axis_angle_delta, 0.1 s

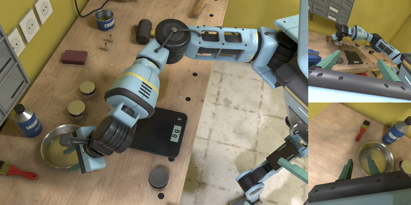R 734 -308 965, 57 -35 -74, -17 -93 31, 40. L 392 36 1134, 27 -96 -7, -94 -28 21, 110. Camera 704 128 1741, -28 -52 -81, -88 48 -1

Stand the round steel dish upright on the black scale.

right position: 0.8 -0.3 -0.7; rotation: -0.31 -0.63 -0.72 2.1
left position: 0.0 0.0 0.0
